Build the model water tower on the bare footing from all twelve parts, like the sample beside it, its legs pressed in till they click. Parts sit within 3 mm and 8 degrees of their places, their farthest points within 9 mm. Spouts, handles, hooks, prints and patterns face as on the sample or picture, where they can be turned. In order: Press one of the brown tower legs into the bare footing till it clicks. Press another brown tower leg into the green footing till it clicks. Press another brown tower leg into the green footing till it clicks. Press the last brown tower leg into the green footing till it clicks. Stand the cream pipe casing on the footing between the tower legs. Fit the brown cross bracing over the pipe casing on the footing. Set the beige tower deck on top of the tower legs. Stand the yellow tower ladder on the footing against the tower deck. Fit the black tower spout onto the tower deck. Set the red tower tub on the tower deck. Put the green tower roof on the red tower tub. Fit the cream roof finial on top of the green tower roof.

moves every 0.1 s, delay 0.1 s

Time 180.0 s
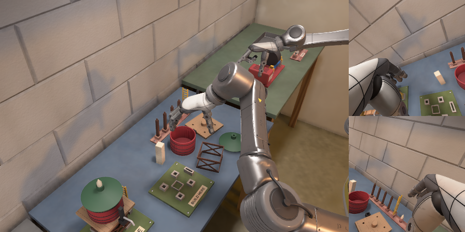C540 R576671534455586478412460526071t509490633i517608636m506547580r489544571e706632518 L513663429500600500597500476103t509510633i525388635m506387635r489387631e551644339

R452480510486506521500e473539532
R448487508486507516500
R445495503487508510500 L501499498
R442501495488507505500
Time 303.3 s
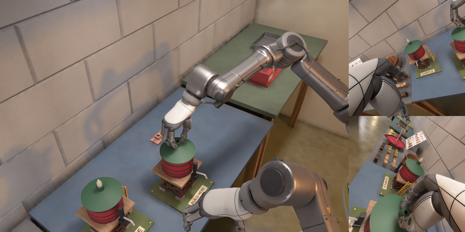C540 R501682429499600500418499443014t516534634i525565635m506564636r489560631e598627487 L523663343500600500597500476103t509510633i525388635m506387635r489387631e580651263

R501503501t499516495
Rt499516495
Rt499517495
Rt499517495
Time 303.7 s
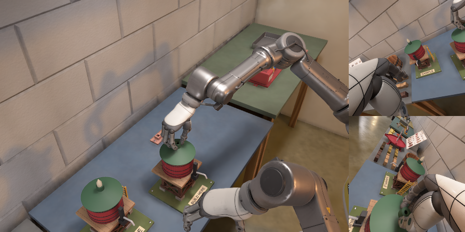C540 R501683428499600500418499443014t516534634i525565635m507564635r489560631e598627488 L523663343500600500597500476103t509510633i525388635m506387635r489387631e580651263

Rt499513496i499493498m500494498
Rt500505498i500497499m500498499
R502499501500501500500t500500499i500501500m500501500
Rt500499500r500501500
Ri500501500m500501500r500502500
Ri500501500m500501500
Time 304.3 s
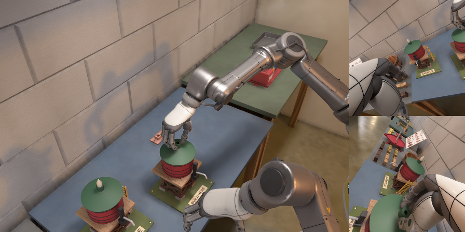C540 R501683429499600500418499443018t515532634i525566635m507566636r489560631e598627488 L523663343500600500597500476103t509510633i525388635m506387635r489387631e580651263

Rt500498500i500503500m500503500r500503500
R501498501t499494500i500507500m500508500r500508500
R501496501t499491500i500510500m500511500r500510500
R501491500t499492500i500509500m500510500r500514500
R502485500t499496500i500506500r500511500
